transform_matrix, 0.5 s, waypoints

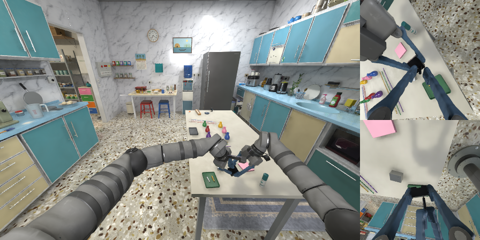R 684 -158 909, 2 43 -90, -90 -39 -20, 39. L 653 -122 943, 38 -41 -83, -76 38 -53, 18. Camera 110 23 1461, 88 22 -41, 24 -97 0
right matrix: 0.438 -0.899 0.016 0.684 -0.814 -0.389 0.432 -0.158 -0.382 -0.203 -0.902 0.909; gripper: 0.039
left matrix: -0.530 -0.761 0.375 0.653 -0.831 0.378 -0.407 -0.122 0.168 -0.528 -0.833 0.943; gripper: 0.018

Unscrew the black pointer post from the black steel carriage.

right matrix: 0.447 -0.894 0.016 0.684 -0.809 -0.396 0.434 -0.158 -0.381 -0.207 -0.901 0.910; gripper: 0.030
left matrix: -0.890 0.259 0.374 0.653 0.091 0.907 -0.411 -0.122 -0.446 -0.332 -0.831 0.943
